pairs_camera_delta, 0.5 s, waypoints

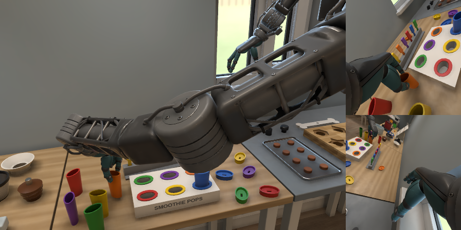R 307 -196 1112, 4 92 40, -100 3 3, 96, tips 15 -12 123, 21 106 124, 4 106 125, -13 107 122. L -182 183 795, 3 92 40, -32 38 -87, 12, tips 15 -27 124, 16 -65 125, 6 -43 72, -10 -40 63. Base. Camera 568, -4 -92 -40

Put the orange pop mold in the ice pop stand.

R: position x=-1 y=+0 z=+0 | L: position x=+75 y=-60 z=-3 rotation rx=-0.6 ry=-9.5 rz=-3.8 grip=-12 thumb thumb_x=+1 thumb_y=-12 thumb_z=-3 index index_x=+2 index_y=+12 index_z=-3 middle middle_x=+0 middle_y=+0 middle_z=-5 ring ring_x=+0 ring_y=+0 ring_z=-5 | base forward=+0 left=+0 turn_left=+0.0
